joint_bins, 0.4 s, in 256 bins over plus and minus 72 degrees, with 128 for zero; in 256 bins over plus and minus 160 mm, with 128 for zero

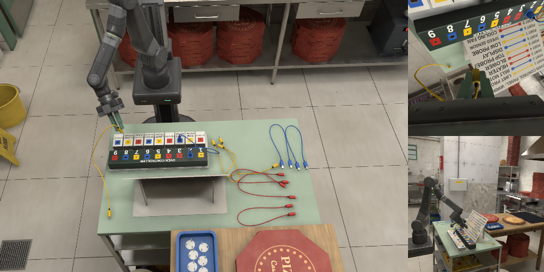R joints 32 23 103 65 46 -73, 494 -132 228, 67 35 -65, -10 92 38, 14. Torso joints 537. Base. Camera 1491 225 1536, -58 1 -81, 3 100 -1

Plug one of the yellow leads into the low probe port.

130 137 142 136 109 80 0 128 128 128 128
